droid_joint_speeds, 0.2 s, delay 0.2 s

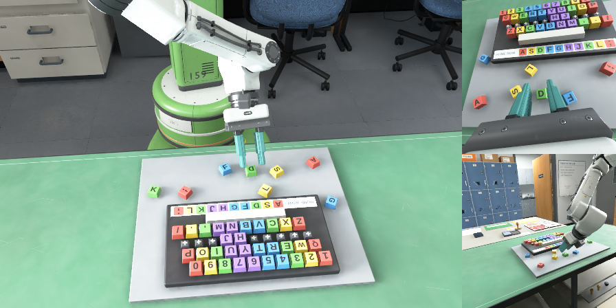R joints 43 101 -134 141 -162 74 126, 695 -18 54, 66 -4 -75, -6 -100 0, 33. Torso joints 378. Base. Camera 1290 -223 722, -67 18 -72, 26 97 0

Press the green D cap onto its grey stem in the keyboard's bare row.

[0.17, -0.35, 0.08, -0.14, -0.06, 0.16, -0.22, 0.85, 0.009, 0.000, 0.000, 0.00]
